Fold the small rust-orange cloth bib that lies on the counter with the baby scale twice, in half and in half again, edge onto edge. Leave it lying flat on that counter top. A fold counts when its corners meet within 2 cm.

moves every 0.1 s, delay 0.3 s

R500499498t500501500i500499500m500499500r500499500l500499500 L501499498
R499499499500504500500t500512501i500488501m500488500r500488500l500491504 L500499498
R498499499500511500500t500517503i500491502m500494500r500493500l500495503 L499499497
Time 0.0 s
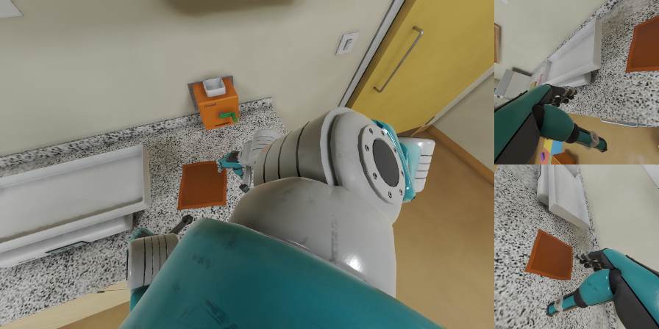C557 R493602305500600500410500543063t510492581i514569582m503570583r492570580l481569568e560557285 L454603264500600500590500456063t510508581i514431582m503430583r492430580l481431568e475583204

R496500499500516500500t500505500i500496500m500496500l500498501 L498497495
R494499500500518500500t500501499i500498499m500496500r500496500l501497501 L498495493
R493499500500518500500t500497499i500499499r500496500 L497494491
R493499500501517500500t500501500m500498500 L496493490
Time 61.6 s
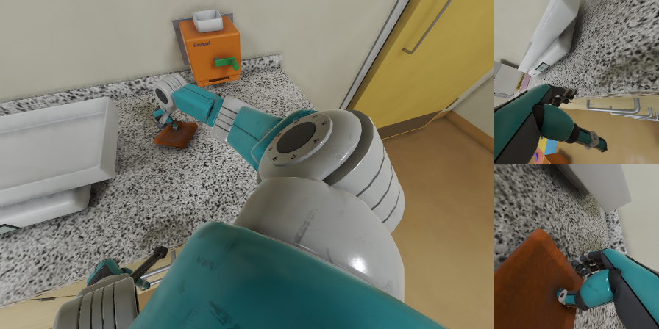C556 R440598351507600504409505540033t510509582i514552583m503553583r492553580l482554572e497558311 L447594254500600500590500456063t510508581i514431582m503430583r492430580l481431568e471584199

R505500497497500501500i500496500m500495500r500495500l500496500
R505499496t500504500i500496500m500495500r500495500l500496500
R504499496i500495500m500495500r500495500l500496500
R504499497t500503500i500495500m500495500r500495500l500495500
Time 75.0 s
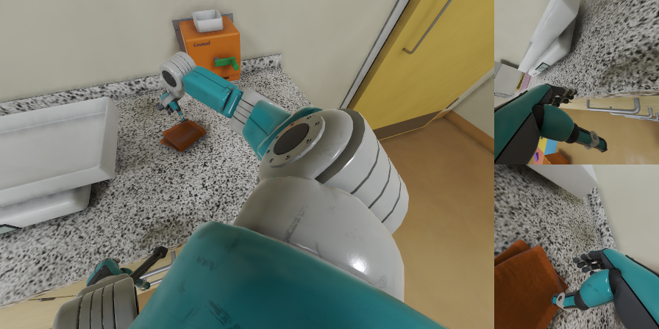C556 R448588354505600496419507559048t510502582i514560583m503560582r492560580l482560572e505556315 L447594254500600500590500456063t510508581i514431582m503430583r492430580l481431568e471584199

R517481482501498502500
R524484476501497502500
R528488471501497502500
R529490469501497502500
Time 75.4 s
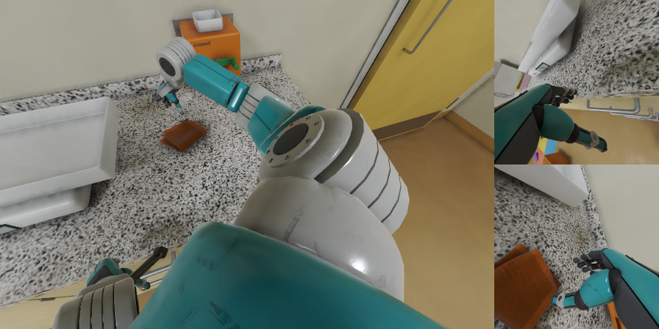C556 R450580351504600497418505557048t510502582i514560583m503560582r492560580l482560572e508555316 L447594254500600500590500456063t510508581i514431582m503430583r492430580l481431568e471584199

R526492471501497502500
R520494476501497502500e529489498
R513497484501497501500
R507498492
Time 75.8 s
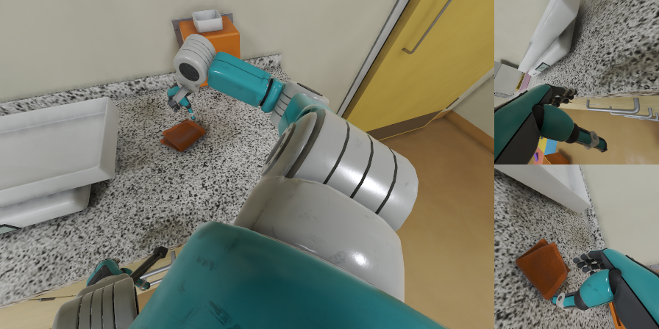C556 R461576340501600499416502554048t510502582i514560583m503560582r492560580l482560572e524554317 L447594254500600500590500456063t510508581i514431582m503430583r492430580l481431568e470584199

hold
hold
hold
hold
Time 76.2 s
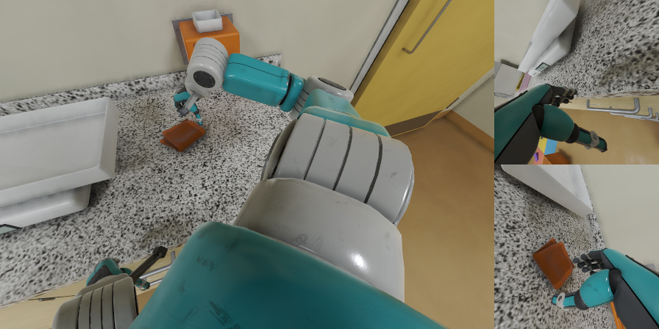C556 R466574335500600500414500551048t510502582i514560583m503560582r492560580l482560572e532551316 L447594254500600500590500456063t510508581i514431582m503430583r492430580l481431568e470584199

R493504505500503500500
R485508513499505499500
R479512519499506499500
R476515520500506499500
R475518520500506499500
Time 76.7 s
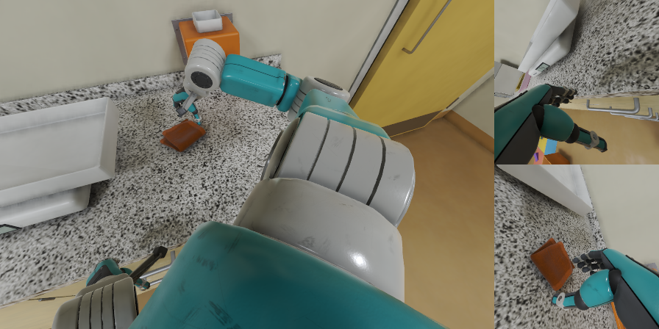C556 R464576337500600500416500554048t510502582i514560583m503560582r492560580l482560572e531551316 L447594254500600500590500456063t510508581i514431582m503430583r492430580l481431568e470584199

R477521518500506499500
R481526515500506499500
R485528512499506499500
R491525507499506499500
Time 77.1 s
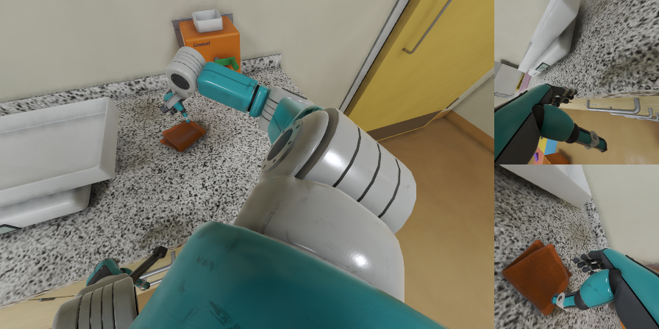C556 R453583346502600498421503561048t510502582i514560583m503560582r492560580l482560572e518556316 L447594254500600500590500456063t510508581i514431582m503430583r492430580l481431568e470584199

R497520502500506499500
R500515500500504500500
R501510499
R501504498
